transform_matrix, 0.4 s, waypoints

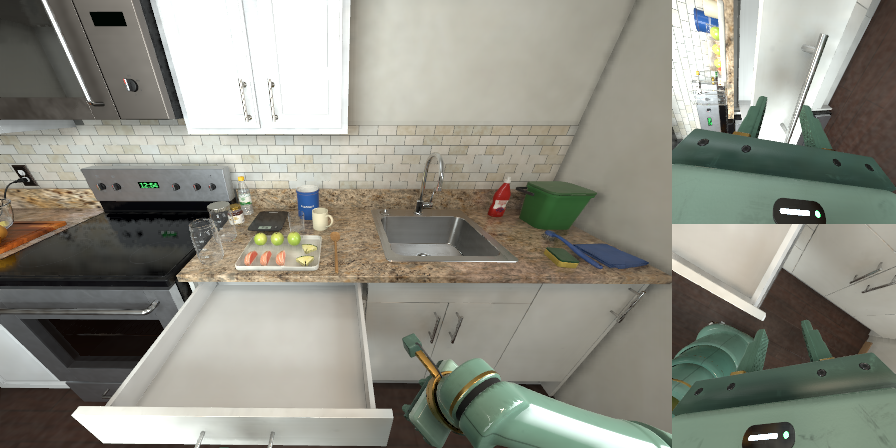R 362 -158 214, 43 7 -90, 65 -72 25, 48. L 292 218 103, 91 0 -41, -41 0 -91, 47. Base. Head 0 28. Camera 135 0 717, 88 0 -47, 0 -100 0
right matrix: 0.630 0.649 0.426 0.362 0.691 -0.719 0.074 -0.158 0.355 0.248 -0.902 0.214; gripper: 0.048
left matrix: 0.003 -0.410 0.912 0.292 -1.000 0.001 0.004 0.218 -0.003 -0.912 -0.410 0.103; gripper: 0.047
base: 0.000 0.000 0.000
head: 0.002 0.488

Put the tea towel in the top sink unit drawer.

right matrix: 0.484 0.798 0.360 0.356 0.837 -0.542 0.075 -0.147 0.255 0.265 -0.930 0.213; gripper: 0.051
left matrix: -0.005 -0.589 0.808 0.295 -1.000 -0.002 -0.008 0.204 0.006 -0.808 -0.589 0.139; gripper: 0.050
head: 0.002 0.490
